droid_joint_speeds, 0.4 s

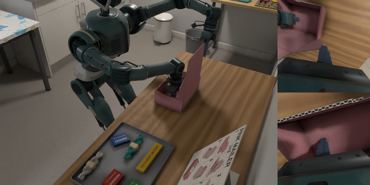R joints 93 21 -102 86 -87 79 -115, 489 -63 815, 0 0 -100, 0 100 0, 0. L joints 114 36 -106 76 120 -85 38, 540 181 994, 1 -24 -97, -1 97 -24, 0. Torso joints 292. Base. Camera 872 -1026 1682, -41 66 -63, 85 53 0

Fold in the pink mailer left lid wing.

[0.00, 0.00, 0.00, 0.00, 0.00, 0.00, 0.00, 1.00, 0.06, 0.05, 0.04, 0.38, -0.02, 0.09, 0.32, 1.00, 0.000, 0.000, 0.000, 0.000]
